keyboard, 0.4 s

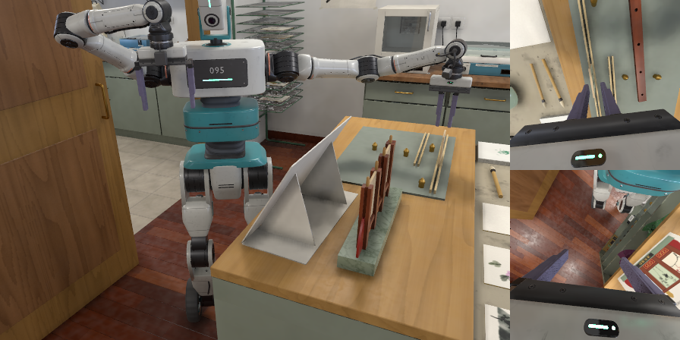R -264 335 1198, 0 100 0, 100 0 3, 128. L 663 498 1428, 0 100 0, -90 0 45, 28. Base. Camera 663, -1 42 91, 100 3 0

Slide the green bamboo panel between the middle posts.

L> d7 f41 s2
